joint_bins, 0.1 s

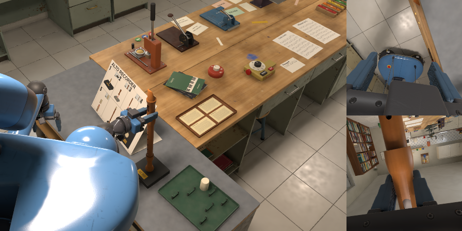R joints 1 3 127 -58 -69 42, 531 -398 399, 58 -80 -15, 81 58 0, 32. L joints -16 41 68 0 -110 16, 636 54 219, 0 0 -100, 0 -100 0, 94. Torso joints 755. Base. Camera -480 -320 1409, 70 -12 -71, -10 -99 6

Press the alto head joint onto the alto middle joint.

128 128 128 128 128 128 1 128 128 127 128 128 128 255 128 128 128 128
